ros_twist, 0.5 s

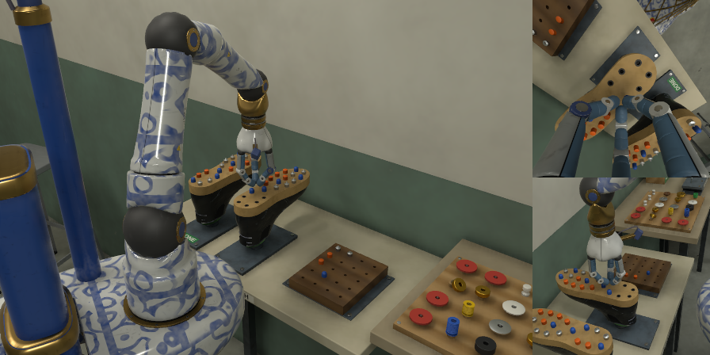R 384 277 199, 0 -1 -100, -62 79 0, 5, tips 0 -11 146, 9 5 146, -8 5 146. Base. Camera -112 -859 862, 37 80 -47, 90 -43 -2

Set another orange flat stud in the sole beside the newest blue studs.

twist: {linear: {x: 0.095, y: -0.195, z: -0.007}, angular: {x: 0.00, y: 0.00, z: 0.19}}
gripper: {position: 0.020}
thumb: {thumb_x: 0.000, thumb_y: -0.003, thumb_z: 0.000}
index: {index_x: 0.003, index_y: 0.001, index_z: 0.000}
middle: {middle_x: -0.003, middle_y: 0.001, middle_z: 0.000}
cmd_vel: {linear: {x: 0.000, y: 0.000}, angular: {z: 0.000}}
